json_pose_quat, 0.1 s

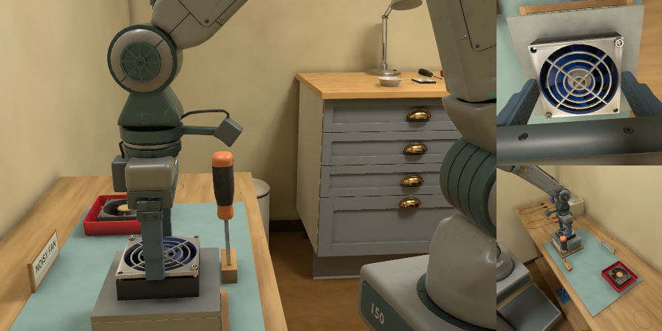R 460 -97 137, 0 -1 -100, 21 98 -1, 91. Camera 504 438 408, -27 -91 -30, -96 28 0
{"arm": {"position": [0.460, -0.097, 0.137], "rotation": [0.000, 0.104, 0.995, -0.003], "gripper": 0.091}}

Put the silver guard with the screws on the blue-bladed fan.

{"arm": {"position": [0.460, -0.097, 0.131], "rotation": [0.001, 0.104, 0.995, -0.003], "gripper": 0.081}}
